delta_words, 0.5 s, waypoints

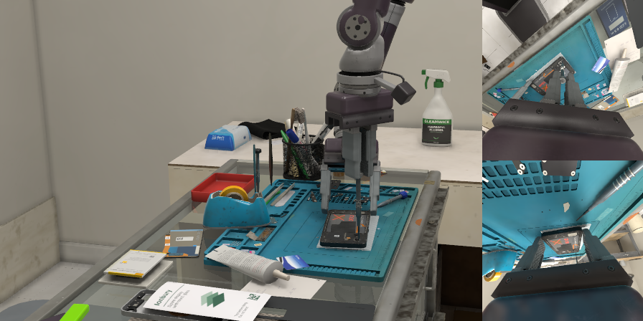R 177 461 1357, -12 80 -59, 98 0 -19, 74. L 173 349 1210, 0 100 0, -89 0 -46, 14. Base. Camera 486, -1 26 96, 100 3 0

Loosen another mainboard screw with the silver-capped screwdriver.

R right 0 tipaway 0 close 6 L right 1 down 1 ccw 59 close 14 B500500500
